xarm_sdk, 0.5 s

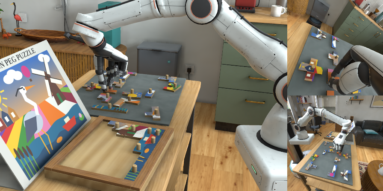R 631 -394 800, 1 0 -100, -60 -80 -1, 0, tips 21 51 177, 23 80 179, 9 62 99, -14 57 88, -30 56 80. Base. Camera 555 983 1301, -5 -93 -37, -100 4 3
arm.set_servo_cartesian([631.2, -394.5, 800.2, -179.6, -0.4, -37.1])
arm.set_gripper_position(0)
arm.move_thumb(21.1, 51.4, 177.0)
arm.move_index(22.6, 80.1, 179.0)
arm.move_middle(9.1, 62.3, 98.9)
arm.move_ring(-14.2, 57.0, 88.4)
arm.move_little(-30.0, 56.1, 79.6)
base.move(0.0, 0.0, 0.0)

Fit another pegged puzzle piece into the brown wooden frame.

arm.set_servo_cartesian([631.4, -394.0, 826.3, -179.6, -0.4, -37.1])
arm.move_thumb(21.7, 58.7, 175.1)
arm.move_index(23.5, 72.8, 176.9)
arm.move_middle(9.1, 62.3, 96.0)
arm.move_ring(-14.2, 58.1, 85.4)
arm.move_little(-30.0, 57.4, 77.1)
